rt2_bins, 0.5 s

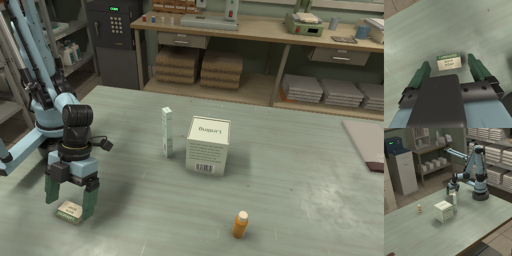R 157 -225 897, -9 -40 -91, -98 21 0, 94. Camera 469 -513 1386, -10 79 -60, 99 17 5

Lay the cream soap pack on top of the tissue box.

0 127 126 117 127 128 129 106
